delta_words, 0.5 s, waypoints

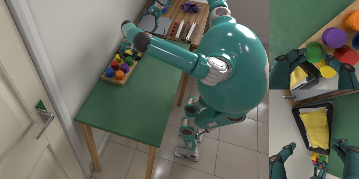R 89 872 1325, -48 86 -17, 82 38 -43, 100, tips 0 -59 146, 12 58 147, -12 57 147. L -27 943 1068, 2 100 0, -90 2 -43, 38, tips 0 28 144, 12 -27 146, -12 -28 146. Base. Camera 1009, 1 76 65, 100 -1 0

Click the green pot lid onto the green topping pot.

R away 1 tipaway 0 open 1t500500500i500500500m500500500 L up 12 tipnear 1 close 14t500468487i500527490m500526491 B500500500
